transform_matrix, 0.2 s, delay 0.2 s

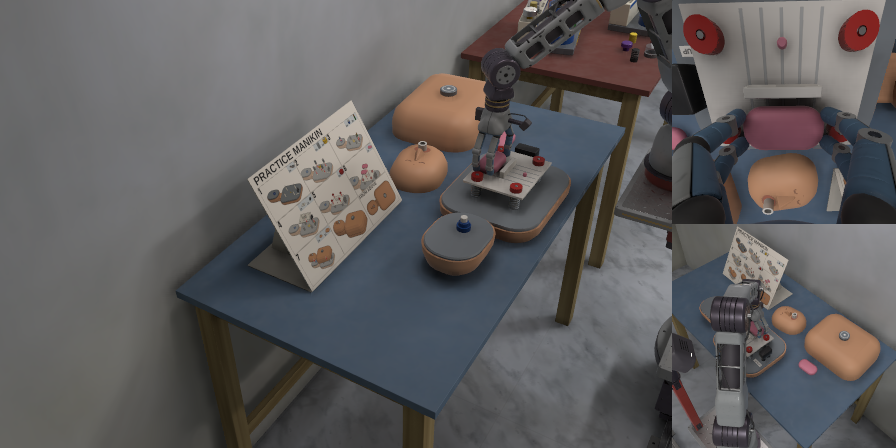R 705 353 122, 0 0 -100, 1 100 0, 83, tips 19 -50 147, 18 49 147, -18 51 147, -18 -51 147. Base. Camera 129 1859 1108, 47 -65 -60, -83 -55 -5
matrix: -1.000 0.011 -0.001 0.705 0.011 1.000 -0.004 0.353 0.001 -0.004 -1.000 0.122; gripper: 0.083; thumb: 0.019 -0.050 0.147; index: 0.018 0.049 0.147; middle: -0.018 0.051 0.147; ring: -0.018 -0.051 0.147
base: 0.000 0.000 0.000

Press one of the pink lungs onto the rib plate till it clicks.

matrix: -1.000 0.011 -0.001 0.706 0.011 1.000 -0.003 0.352 0.001 -0.003 -1.000 0.134; gripper: 0.088; thumb: 0.019 -0.052 0.147; index: 0.018 0.052 0.147; middle: -0.018 0.053 0.147; ring: -0.018 -0.053 0.147
